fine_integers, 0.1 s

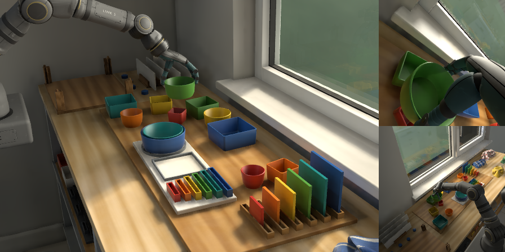R 653 -106 143, 2 -6 -100, 94 -34 4, 81, tips 13 -15 101, 18 93 103, 4 92 105. Base. Camera 124 -1565 651, 33 86 -39, 93 -37 -4
65330,-10618,14334,25289,17652,-303,8060,1346,-1509,10107,1770,9267,10269,365,9151,10498,0,0,0

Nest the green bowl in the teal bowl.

61886,-15990,14399,26257,16195,-356,7972,1155,-304,10408,1741,7918,10674,363,8282,10618,1,2,-1
